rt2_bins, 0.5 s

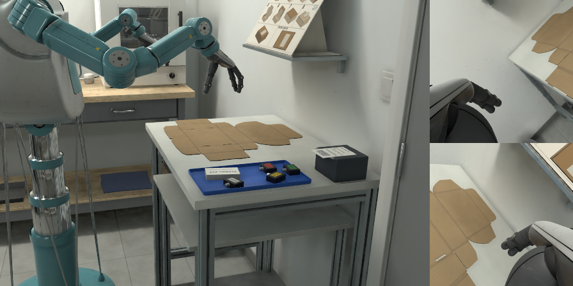R 606 -227 1147, -3 -2 -100, 96 28 -4, 96, tips 15 -12 123, 21 106 124, 4 106 125. L 438 369 1151, 0 0 -100, -100 0 0, 96, tips 15 12 123, 21 -106 124, 4 -106 125. Base. Camera 245 -1696 1442, 21 93 -30, 98 -22 1

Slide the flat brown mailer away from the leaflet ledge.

0 135 106 111 130 130 137 0 128 128 128 128 128 128 128 128 128 128 128 128 128 128 128 0 128 128 128 128 128 128 128 128 128 128 128 128
